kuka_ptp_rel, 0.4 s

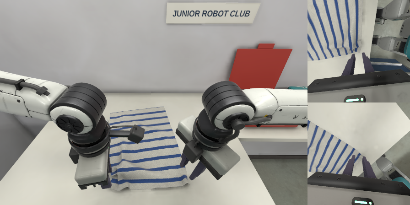R joints 89 38 -86 130 -91 90 -31, 327 -103 848, 5 5 -100, -84 -55 -7, 30. L joints 111 35 -107 131 100 -80 14, 304 130 852, 0 8 -100, -98 -20 -1, 28. Torso joints 269. Base. Head 0 40. Camera 155 0 1247, 76 0 -64, 0 -100 0

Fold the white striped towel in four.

R: PTP_REL {A1 -0.40, A2 -2.24, A3 -0.79, A4 -2.20, A5 0.45, A6 1.38, A7 14.02}
L: PTP_REL {A1 -1.25, A2 -3.23, A3 -0.96, A4 -0.88, A5 -1.25, A6 -0.49, A7 -10.43}
SET_torso({t1 2.4})
